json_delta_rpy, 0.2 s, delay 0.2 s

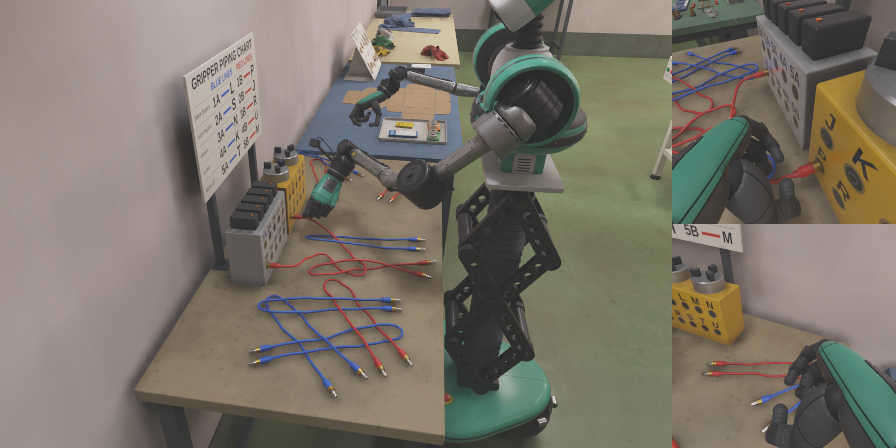R 434 -331 179, -1 50 -86, 100 3 0, 13, tips 17 27 107, 17 66 108, 6 43 74, -10 40 66, -22 39 60. L 556 81 63, 51 -7 -86, -5 -100 5, 10, tips 17 -29 106, 17 -65 108, 7 -44 74, -10 -41 65, -21 -39 60. Base. Camera 250 1328 818, 15 -84 -53, -99 -17 0

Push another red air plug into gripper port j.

{"left": {"position": {"x": -22.6, "y": 9.7, "z": 7.1}, "rotation": {"roll": 0.2, "pitch": -0.1, "yaw": -12.2}, "grip": 0.14}}
